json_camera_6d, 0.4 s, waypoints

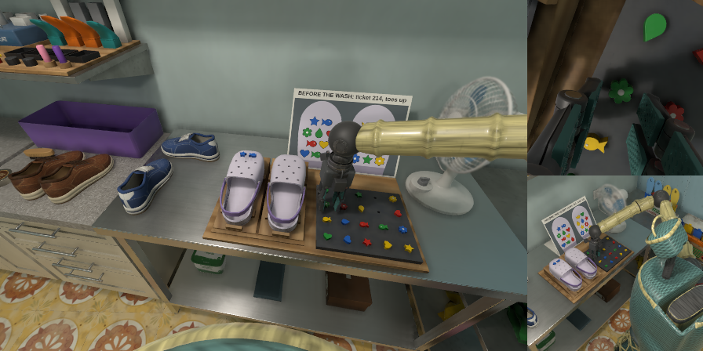R 203 81 732, 0 74 67, 100 1 -1, 35. Base. Camera 615, 0 -74 -67
{"arm": {"position": [0.203, 0.081, 0.732], "rotation": [0.018, -0.671, 0.741, 1.000, 0.013, -0.012], "gripper": 0.035}, "base": [0.000, 0.000, 0.000]}

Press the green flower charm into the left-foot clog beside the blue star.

{"arm": {"position": [0.203, 0.094, 0.742], "rotation": [0.018, -0.671, 0.741, 1.000, 0.014, -0.011], "gripper": 0.035}, "base": [0.000, 0.000, 0.000]}
